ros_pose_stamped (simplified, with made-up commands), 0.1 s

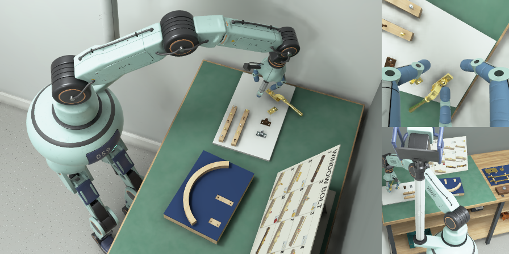R 335 515 72, -19 -6 -98, -32 95 0, 54, tips 0 -35 147, 31 17 146, -31 18 146. Base. Camera 983 -470 1550, -40 39 -83, 72 70 -2
pose: {position: {x: 0.3352, y: 0.5146, z: 0.0717}, orientation: {x: 0.161, y: -0.982, z: 0.017, w: 0.101}}
gripper: {position: 0.0544}
thumb: {thumb_x: 0.0000, thumb_y: -0.0351, thumb_z: 0.1466}
index: {index_x: 0.0306, index_y: 0.0175, index_z: 0.1461}
middle: {middle_x: -0.0306, middle_y: 0.0175, middle_z: 0.1461}
base: {forward: 0.0000, left: 0.0000, turn_left: 0.000}

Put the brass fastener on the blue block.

pose: {position: {x: 0.3616, y: 0.5319, z: 0.0705}, orientation: {x: 0.105, y: -0.993, z: 0.006, w: 0.054}}
gripper: {position: 0.0547}
thumb: {thumb_x: 0.0000, thumb_y: -0.0353, thumb_z: 0.1466}
index: {index_x: 0.0310, index_y: 0.0176, index_z: 0.1462}
middle: {middle_x: -0.0310, middle_y: 0.0176, middle_z: 0.1462}
